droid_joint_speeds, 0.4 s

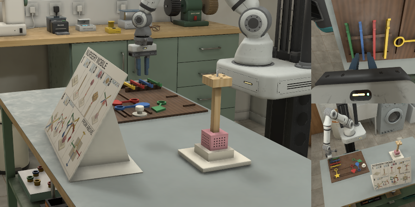R joints 48 36 118 0 27 -135, 369 -337 873, -1 1 -100, 100 -6 -1, 24. Torso joints 539. Base. Camera 1359 1547 1338, -47 -84 -27, -87 49 1

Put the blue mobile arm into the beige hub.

[0.02, 0.02, -0.02, -0.02, 0.00, -0.01, 0.79, 0.000, 0.000, 0.000, 0.000]
